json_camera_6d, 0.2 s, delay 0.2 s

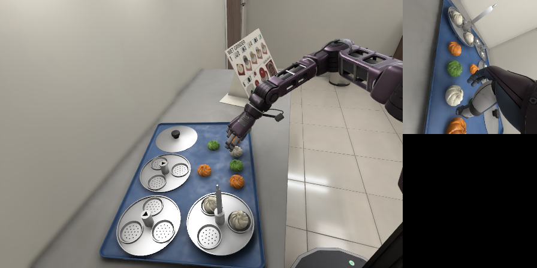R 125 32 761, -15 65 75, -71 46 -54, 56, tips 12 5 105, 20 74 106, 5 73 106, -8 34 55, -18 33 50. Base. Camera 555, -9 -79 -61
{"arm": {"position": [0.125, 0.032, 0.761], "rotation": [0.689, 0.612, -0.388, -0.709, 0.457, -0.537], "gripper": 0.056, "thumb": [0.012, 0.005, 0.105], "index": [0.020, 0.074, 0.106], "middle": [0.005, 0.073, 0.106], "ring": [-0.008, 0.034, 0.055], "little": [-0.018, 0.033, 0.050]}, "base": [0.000, 0.000, 0.000]}

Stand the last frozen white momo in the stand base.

{"arm": {"position": [0.127, 0.057, 0.780], "rotation": [0.689, 0.612, -0.388, -0.709, 0.457, -0.537], "gripper": 0.050, "thumb": [0.012, 0.010, 0.105], "index": [0.020, 0.069, 0.106], "middle": [0.005, 0.067, 0.106], "ring": [-0.008, 0.034, 0.055], "little": [-0.018, 0.033, 0.049]}, "base": [0.000, 0.000, 0.000]}
